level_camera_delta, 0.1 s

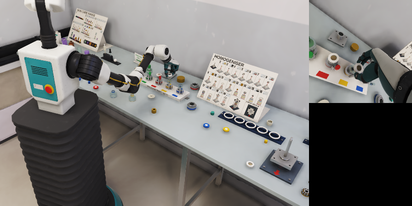R 117 888 1704, -1 100 0, 70 0 72, 30, tips 15 22 124, 24 67 126, 6 67 125, -10 41 61, -21 40 56. Base. Camera 1017, 1 55 84, 100 -2 0

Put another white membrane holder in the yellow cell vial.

R502507503500501499485t501506499i499497499m500498499r500500500l501500500 B500500500
